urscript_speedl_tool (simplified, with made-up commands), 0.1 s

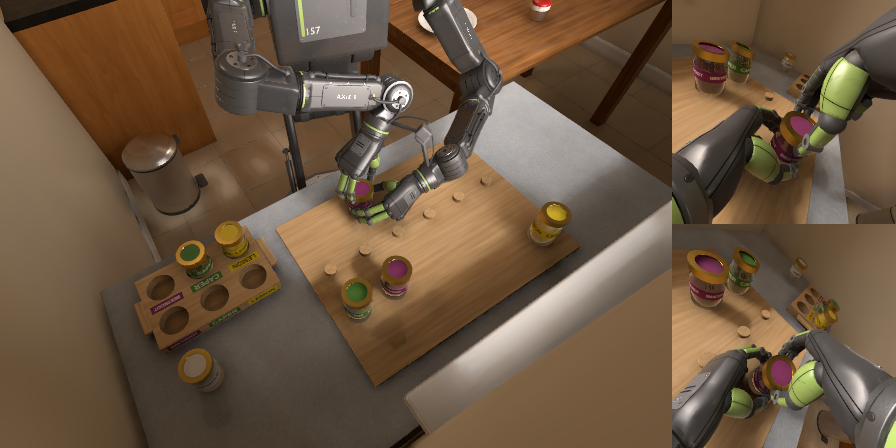R 27 704 564, 1 100 -1, -73 0 -68, 51, tips 10 12 124, 24 79 125, 7 79 125, -10 43 56, -22 41 51. L 33 756 566, -83 49 27, 31 1 95, 51, tips 15 -16 124, 25 -82 125, 6 -82 126, -11 -43 56, -22 -42 51. Base. Camera 1650, -3 83 55, 100 4 0

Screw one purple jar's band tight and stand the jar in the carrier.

right: speedl(in_tool([0.006, -0.011, 0.001, 0.01, 0.10, -0.51]), a=5)
right: rq_move(158)
right: set_thumb([0.000, 0.000, 0.000])
right: set_index([0.000, 0.000, 0.000])
right: set_middle([0.000, 0.000, 0.000])
right: set_ring([0.000, 0.000, 0.000])
right: set_little([0.000, 0.000, 0.000])
left: speedl(in_tool([0.046, -0.012, -0.032, -0.06, 0.06, 0.07]), a=5)
left: rq_move(159)
left: set_thumb([0.000, 0.000, 0.000])
left: set_index([-0.008, 0.010, -0.001])
left: set_middle([0.008, 0.011, -0.008])
left: set_ring([0.000, 0.000, 0.000])
left: set_little([0.000, 0.000, 0.000])
set_base([0.000, 0.000, 0.00])
